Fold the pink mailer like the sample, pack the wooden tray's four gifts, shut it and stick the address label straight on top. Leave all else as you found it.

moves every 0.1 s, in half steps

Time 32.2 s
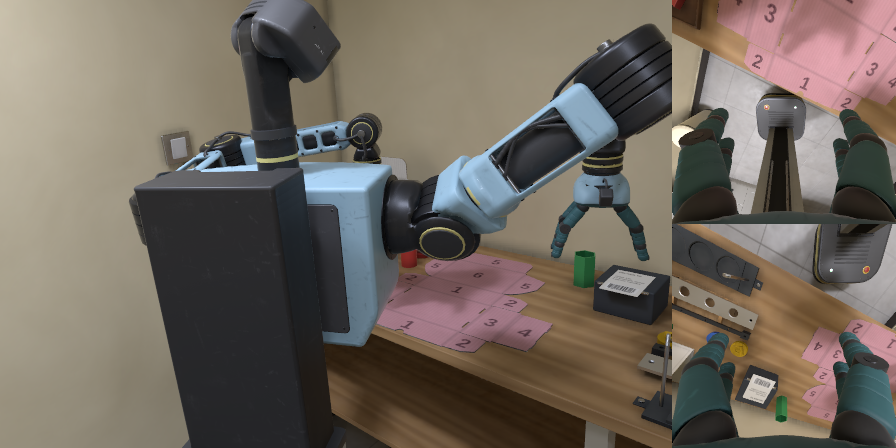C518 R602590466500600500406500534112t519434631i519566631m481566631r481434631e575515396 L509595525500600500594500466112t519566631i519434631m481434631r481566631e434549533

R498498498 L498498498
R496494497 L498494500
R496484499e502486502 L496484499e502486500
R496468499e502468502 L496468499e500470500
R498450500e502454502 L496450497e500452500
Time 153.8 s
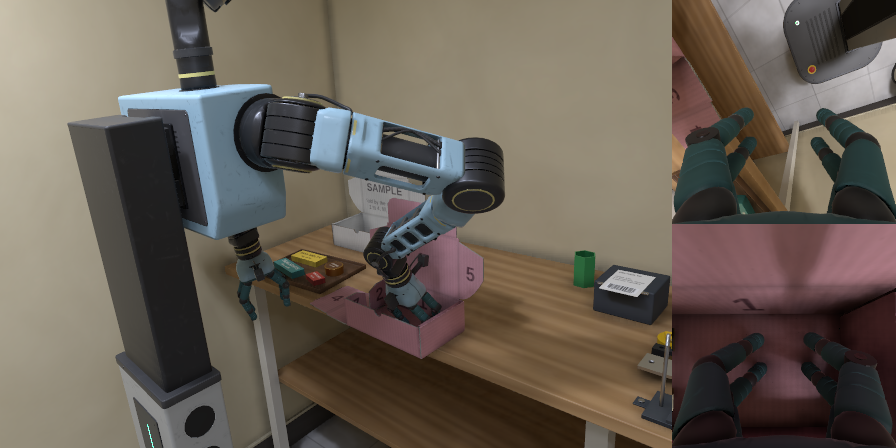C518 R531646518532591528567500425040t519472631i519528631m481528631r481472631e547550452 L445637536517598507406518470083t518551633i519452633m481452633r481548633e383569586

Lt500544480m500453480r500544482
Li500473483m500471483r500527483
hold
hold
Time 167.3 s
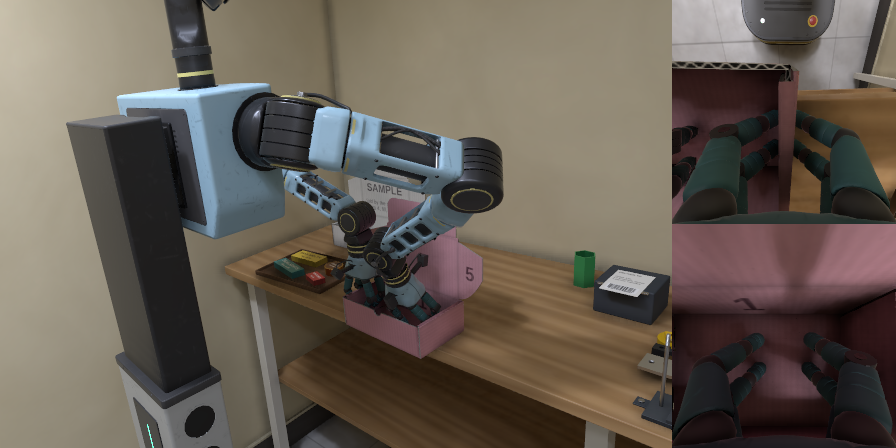C518 R531646519532590529567500425040t519472631i519528631m481528631r481471631e546550452 L503646541502600501433501575004t519511628i519492628m481491628r481511628e445558580

Rm500505502 Lt500492497m500513494r500485493
L498522502
Rr500491502
hold
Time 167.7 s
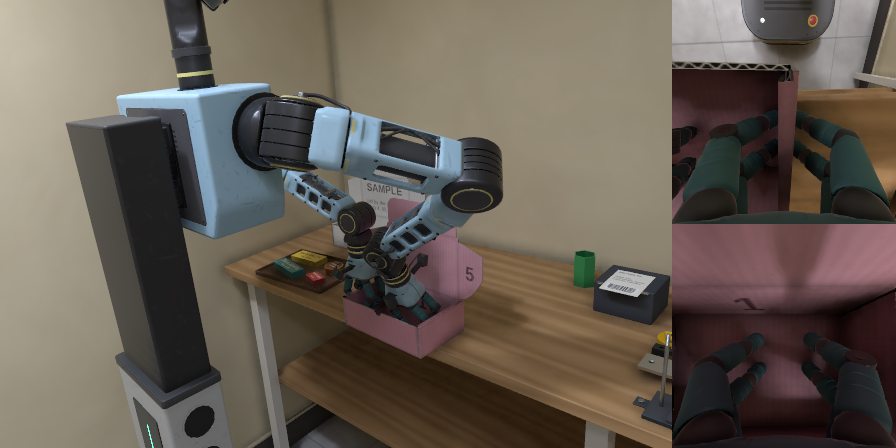C518 R531646519532590529567500425040t519472631i519528631m481528631r481471631e546550452 L503646541502600501434501575004t519511628i519492628m481491628r481511628e445558580

hold
hold
Rr500491502 L504502503500500500500
hold
Rr500492502
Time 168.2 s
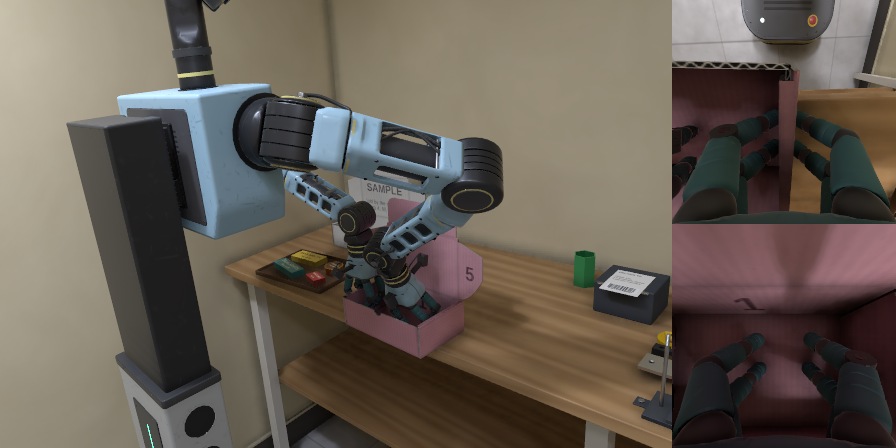C518 R531646519532590528567500425040t519472631i519528631m481528631r481472631e546550452 L503646542502600501434501575004t519512628i519491628m481491628r481511628e445558580

hold
Rm500504502 L502500500
hold
L502502500
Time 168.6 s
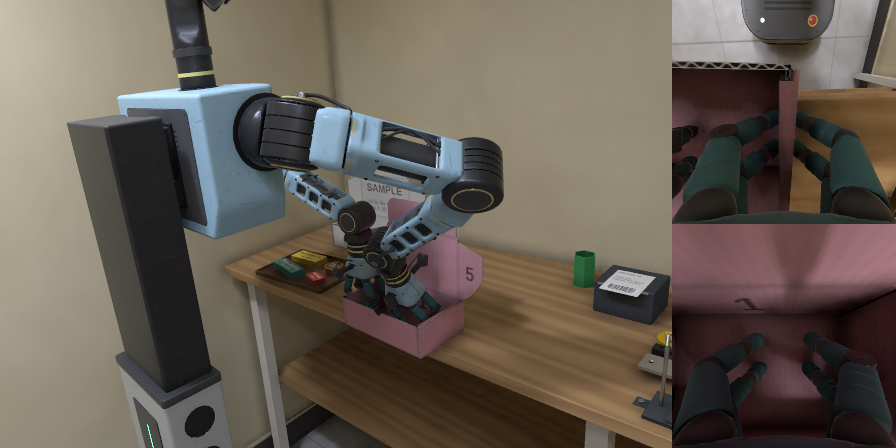C518 R531646519532591528567500425040t519472631i519528631m481528631r481472631e546550452 L503646541502600501434501575004t519512628i519491628m481491628r481511628e445558580

hold
hold
L502500500
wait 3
Lt500495498i500508496m500508496r500491496
Lt500499500i500501500m500501500r500498500
L500500500t500501500i500499500m500499500r500501500
L500498500500502502500
Rr500493502 L496480497
L489436488
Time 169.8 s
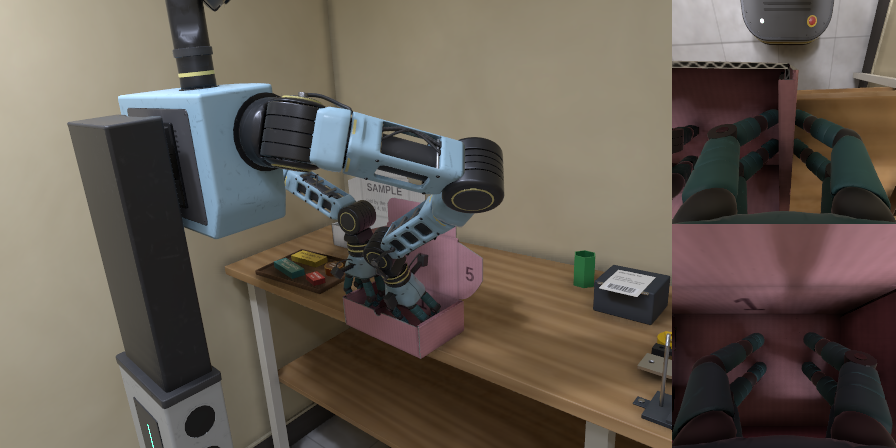C518 R531646519531591528567500425040t519472631i519528631m481528631r481472631e547550452 L503645541502600501434500575008t519513629i519489629m481489629r481513629e445558581

Rm500503502 L484402482
L482396481
L486416486r500498499
L491450493
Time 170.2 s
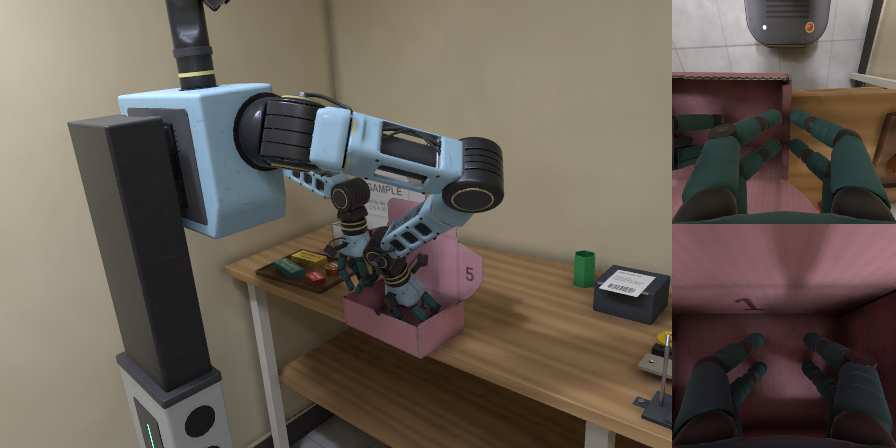C518 R531646519532591528567500425040t519472631i519528631m481528631r481472631e547550452 L500630539502600501434501575008t519513629i519490628m481489628r481513629e444551585

Lt500501501i500496501m500496501r500501501
Lt500503502i500494502m500495502r500504502
Lt500504502i500494502m500494502
Li500495502r500504502
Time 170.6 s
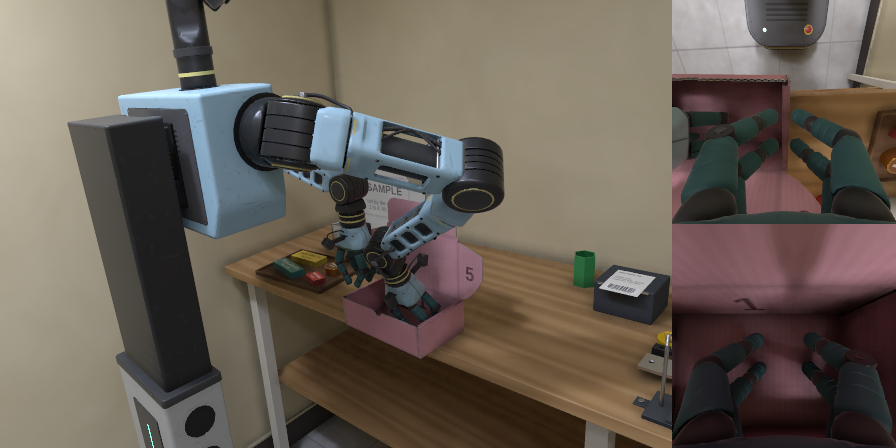C518 R531646519531591528567500425040t519472631i519528631m481528631r481472631e547550452 L499627539501600501434500575014t519516630i519485630m481485630r481515630e444550586

Rr500493501 Lt500499501i500500501m500500501r500499501
L500500500500512500500t500496501i500503501m500503501r500497501
L500500502500526500500r500496500
Rm500503501 L499500504500540500500t500495500i500504500m500504500r500495500e501488504
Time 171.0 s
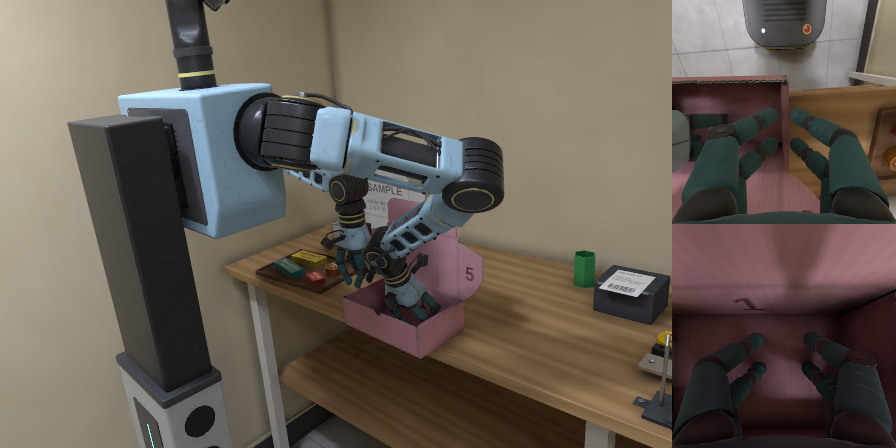C518 R531646519532591528567500425040t519472631i519528631m481528631r481471631e546550452 L499627539502600501438500579012t519514631i519486631m481486631r481514631e444550586

L499500504500546500500t500494500i500505500m500505500r500495500
Rr500494501 L499500504500548500500t500494500i500505500r500495500
L499500504500548500500t500494500i500505500m500504500r500495500
Rr500494502 L499500506500550500500i500505500m500505500r500495500
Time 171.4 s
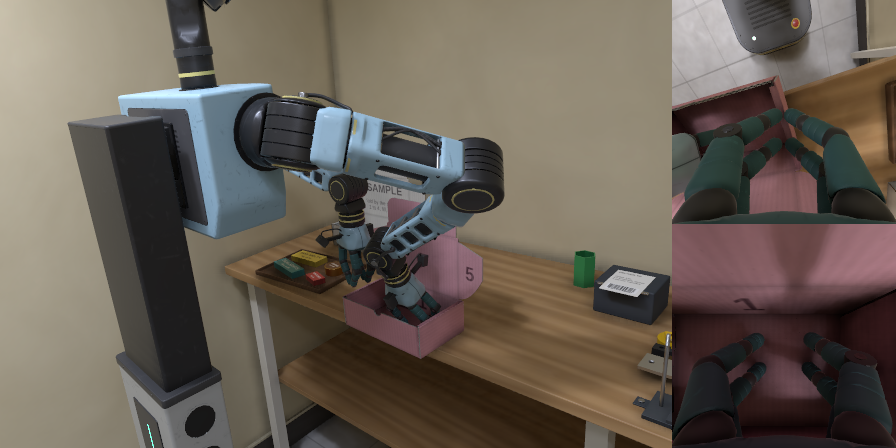C518 R531646519532591528567500425040t519472631i519528631m481528631r481471631e546550452 L499627539502600500461500592000t519507631i519491631m481491631r481508631e444548587

L499500506500550500500i500505500r500496500
L499500506500550500500t500497499i500503499m500502499r500497499
L499500504500548500500t500495498i500506498m500505498r500494498
Rr500494502 L499500504500548500500i500506497r500494497
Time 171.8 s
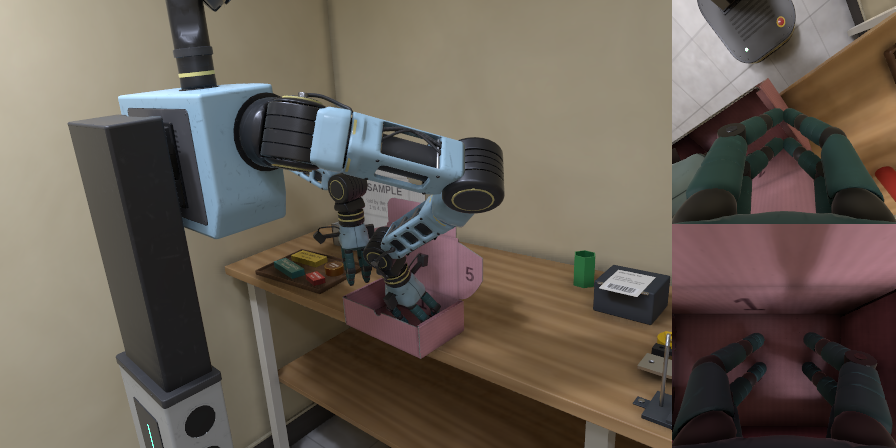C518 R531646519531591528567500425040t519472631i519528631m481528631r481472631e546550452 L499627540502600500489501599000t519505632i519493632m481493631r481506631e444547587

Rm500502502 L499500504500548500500e504486503
L499500504500548500500
L499500504500550500500
L499500504500550500500i500505498r500496498
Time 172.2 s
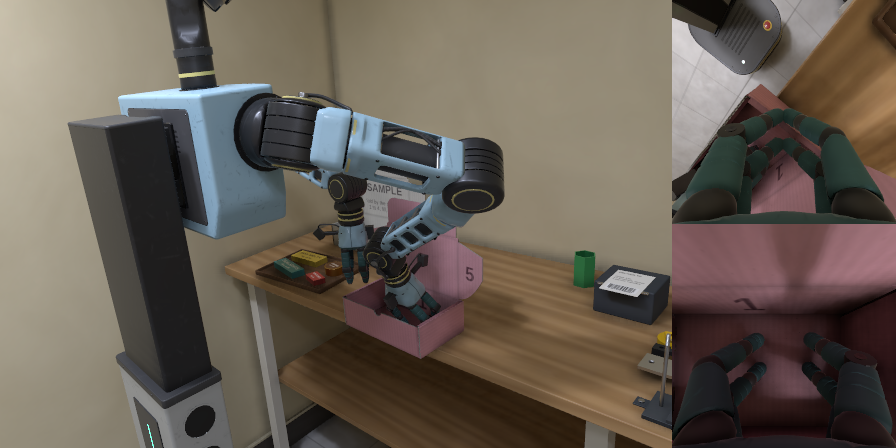C518 R531646519531591528567500425040t519472631i519528631m481528631r481472631e547550452 L499627541502600499517501599000t519505631i519493631m481493631r481505631e444545588

L499500506500548500500
Rr500495502 L499500506500548500500
L499500504500548500500t500497498m500504498
L499500504500550500500
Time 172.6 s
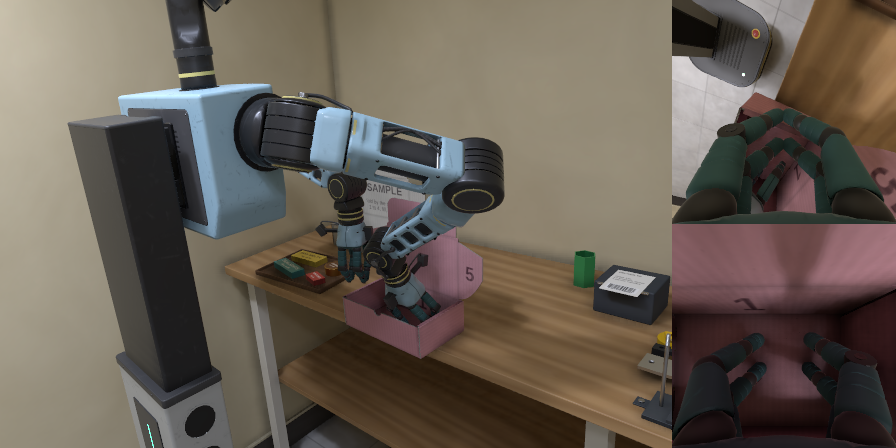C518 R531646519531591528567500425040t519472631i519528631m481528631r481472631e547550452 L499626542502600499544501590000t519505631i519493631m481493631r481506631e444544588

L499500504500550500500
L499498504500550500500i500504497
L499498506502548500500
Rm500501502 L499510504502536500500i500504498
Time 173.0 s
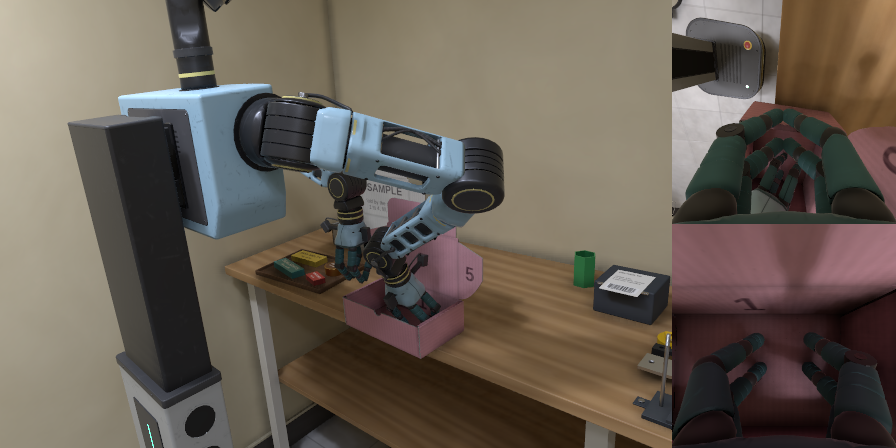C518 R531646519531591528567500425040t519472631i519528631m481529631r481472631e547550452 L498626542501600498567500574000t519505631i519493631m481493631r481506631e444543589

L500526502r500496498e507504493
L500532500
L502528500500500500500t500498499
L500522500
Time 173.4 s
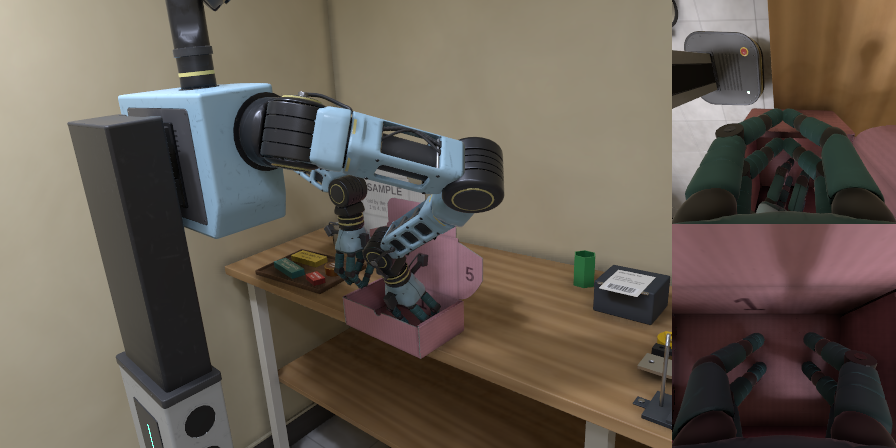C518 R531646519532591528567500425040t519472631i519528631m481528631r481472631e546550452 L498630543501600499574500568000t519505631i519492631m481493631r481506631e445544588

L500518500i500504498
L500520502m500503499
Lm500503499
Rm500501501 Lr500497499
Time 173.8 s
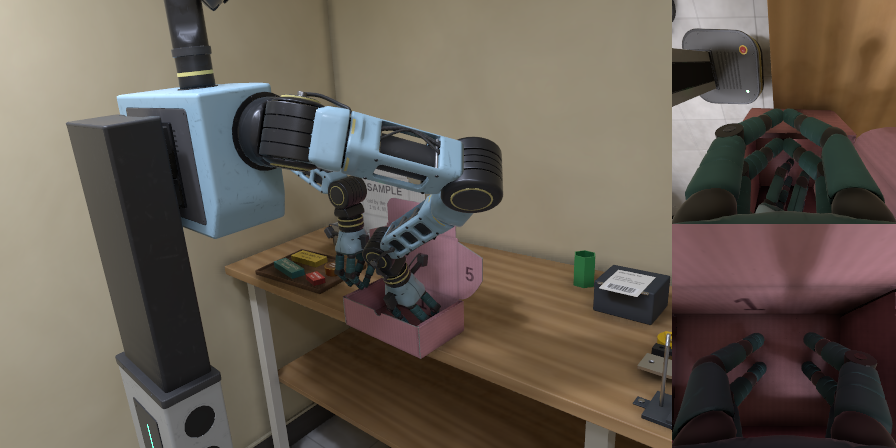C518 R531646519532590528567500425040t519472631i519528631m481528632r481472631e546550452 L499631542502600498573500568000t519505631i519492631m481493630r481506630e444544588

hold
Rr500496501
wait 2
L500488500t500499499i500502499m500502500r500498500
L500466502t500509500i500493500m500493501r500508501
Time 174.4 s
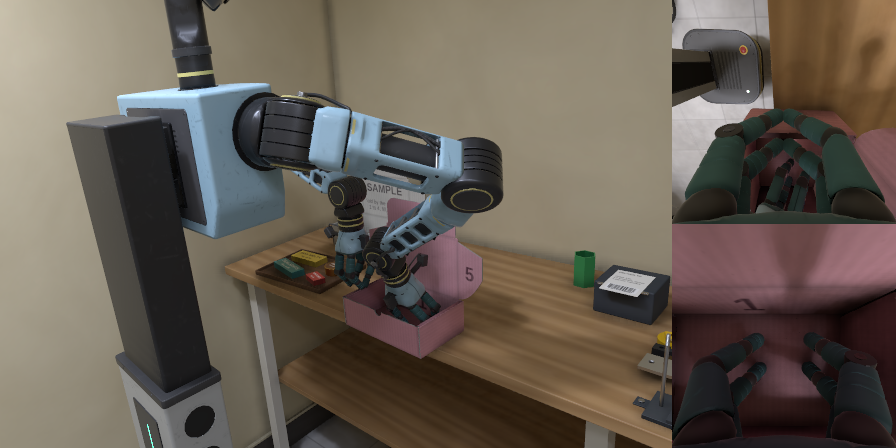C518 R531646519532591528567500425040t519472631i519528631m481528631r481472631e546550452 L498630543502600498573500568000t519506631i519492631m481492630r481506630e444544588

Rm500501501 L491460509496486501500t500520501i500480501m500480502r500521502
L479468517490470499500t500525501i500476501m500476501r500525501
L473484523484458496500t500519500
L470492524483454494500
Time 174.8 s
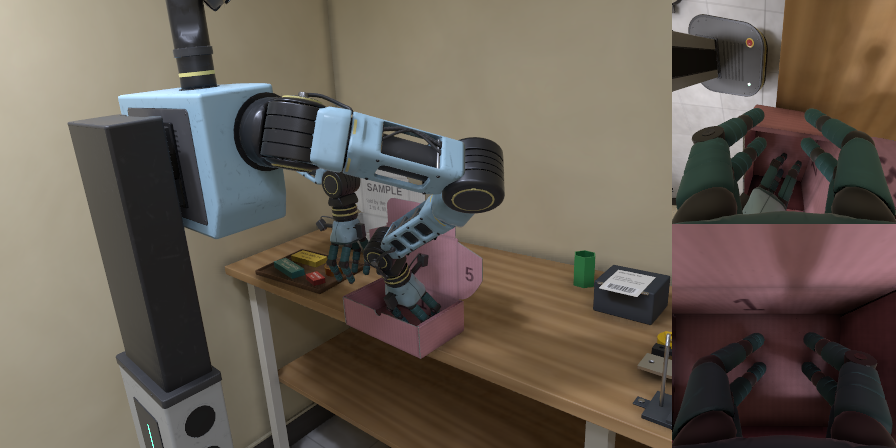C518 R531646519531591528567500425040t519472631i519528631m481528631r481471631e546550452 L495625545503600493561503579045t519531631i519470632m481470631r481529632e439542592

L470494526483454494500t500503499
L470494526484456496500i500499500m500499500
L470494524484456496500e438496528
L471494522484456496500
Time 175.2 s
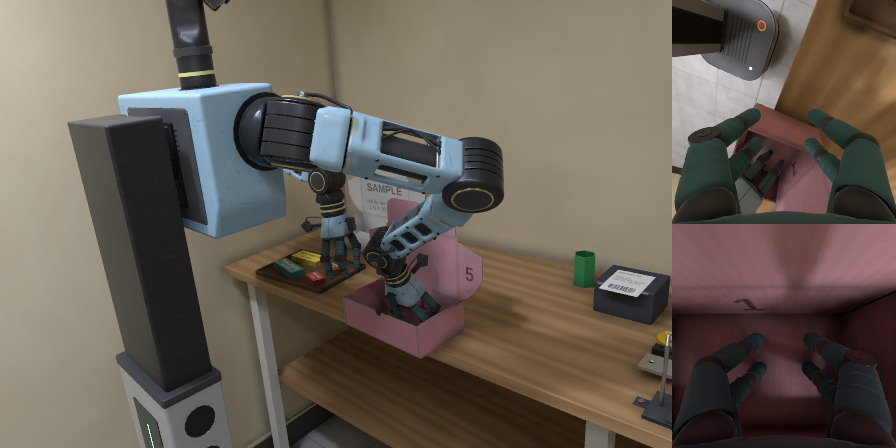C518 R531646519531591528567500425040t519472631i519528631m481528631r481472631e546550452 L491624549510599486540509591048t519532631i519468632m481468631r481532631e429543597

Rm500500501 L467492520484456496500t500499501i500501500m500501500r500499500
L467492522483456494500
L482494540480468485500
L502496559481484477500
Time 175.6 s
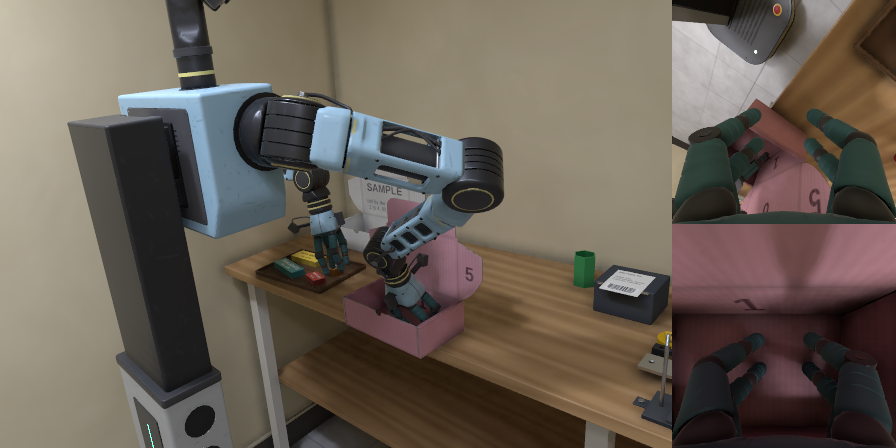C518 R531646519531591528567500425040t519472631i519528631m481528631r481472631e546550452 L486623554519596479519518597047t519531632i519468632m481469631r481531631e417542601

L525498568484506472500
L540502564490522468500
Rm500500502r500497502 L547504559494532467500
Rm500499502 L549504557496536467500
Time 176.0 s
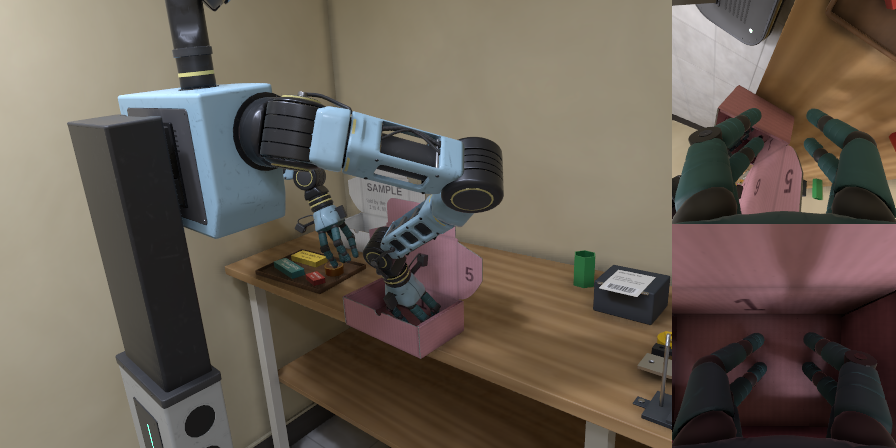C518 R531646519531591528567500425040t519472631i519528631m481529631r481472631e546550452 L493623564532590469534520592047t519531632i519469632m481469631r481531631e409543602

L547504557496536467500
L547502557496536467500
L545504557496534467500
Rm500499501r500496501 L547502559494534467500
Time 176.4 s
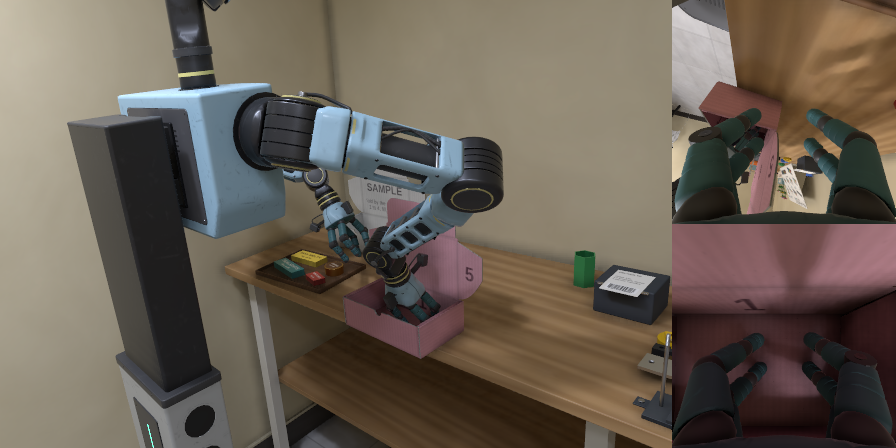C518 R531646519532591528567500425040t519472631i519528631m481529631r481472631e546550452 L500623573540582459555514583047t519531632i519469632m481469631r481531631e409547601

L544504562494536467500
L546504561495536465500e533538482
L560504536496532469500
Rm500499501 L578502505497524475500
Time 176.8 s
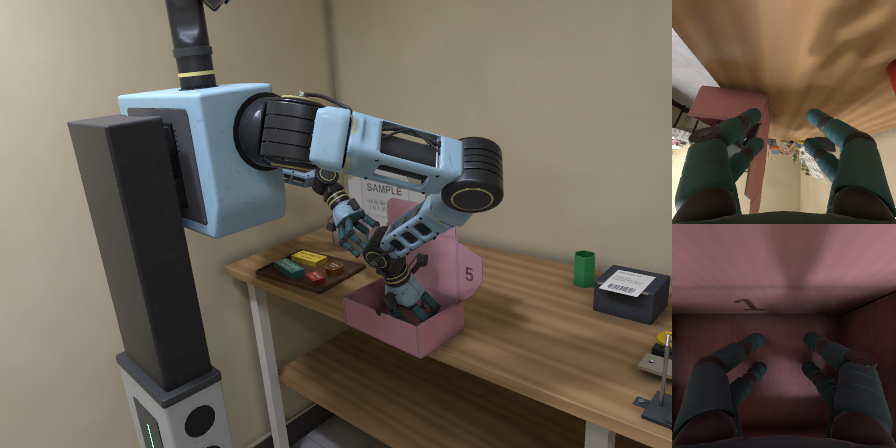C518 R531646519532591528567500425040t519472631i519528631m481529631r481472631e546550452 L509623582545572448571506570047t519531632i519469632m481469631r481531631e414553598

L593500470
L588500449501504494500
Rm500498501 L536500444
L475498448504498501500e468490516
